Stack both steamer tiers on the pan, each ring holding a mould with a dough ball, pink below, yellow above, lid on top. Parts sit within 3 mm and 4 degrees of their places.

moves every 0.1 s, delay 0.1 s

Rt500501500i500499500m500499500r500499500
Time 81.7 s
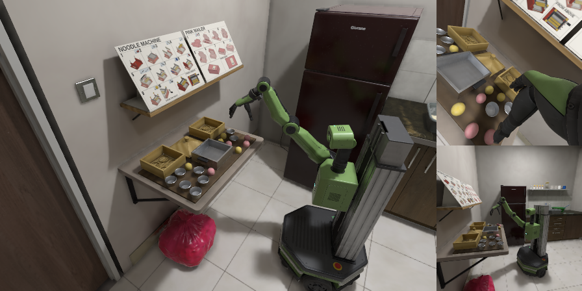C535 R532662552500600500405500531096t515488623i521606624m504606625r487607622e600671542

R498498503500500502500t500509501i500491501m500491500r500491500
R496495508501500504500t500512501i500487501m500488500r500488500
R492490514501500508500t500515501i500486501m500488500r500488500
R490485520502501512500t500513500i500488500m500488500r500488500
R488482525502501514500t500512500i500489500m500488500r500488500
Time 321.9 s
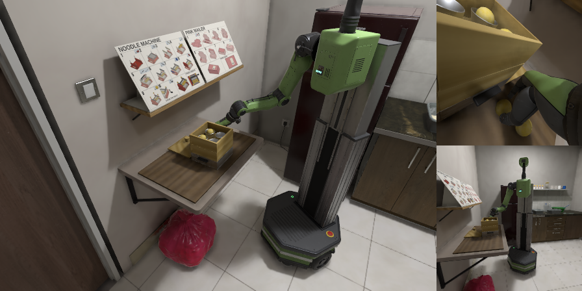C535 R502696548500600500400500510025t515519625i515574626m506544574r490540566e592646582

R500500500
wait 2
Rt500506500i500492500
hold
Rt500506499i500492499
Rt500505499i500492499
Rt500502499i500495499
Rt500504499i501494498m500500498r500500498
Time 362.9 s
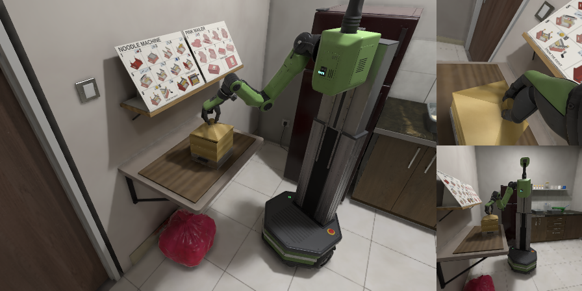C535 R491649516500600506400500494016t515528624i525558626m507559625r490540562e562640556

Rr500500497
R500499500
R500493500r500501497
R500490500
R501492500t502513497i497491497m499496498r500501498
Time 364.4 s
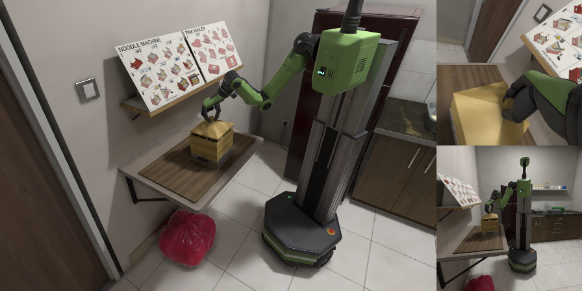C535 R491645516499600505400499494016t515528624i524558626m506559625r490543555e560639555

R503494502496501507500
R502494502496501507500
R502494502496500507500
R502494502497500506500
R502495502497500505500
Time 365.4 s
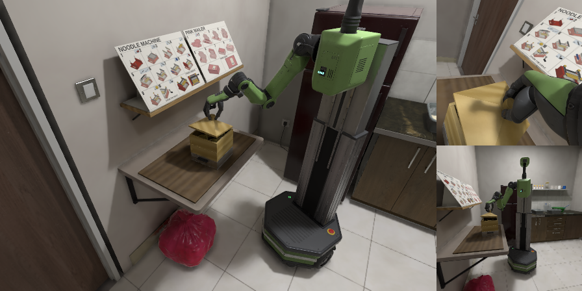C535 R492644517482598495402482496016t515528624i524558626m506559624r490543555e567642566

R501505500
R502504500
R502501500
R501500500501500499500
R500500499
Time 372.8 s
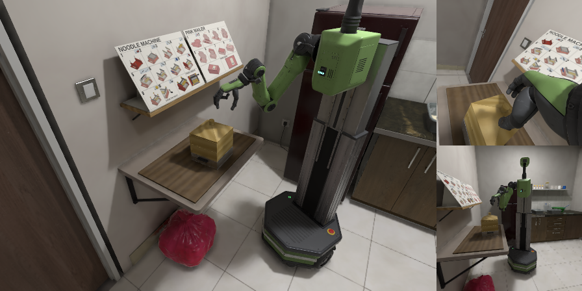C535 R508627512479597489403478490056t515511624i524582626m506582625r490540566e567643559

hold
hold
hold
hold
hold
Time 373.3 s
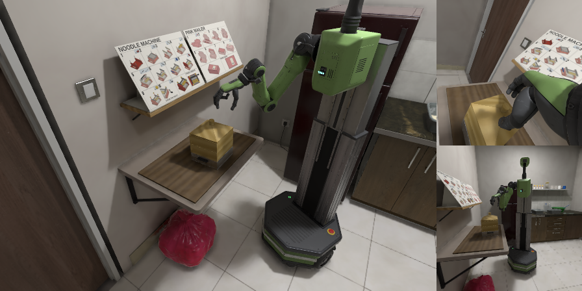C535 R508627512480597489403478490056t515511624i524582626m506582625r490540566e567643558

done
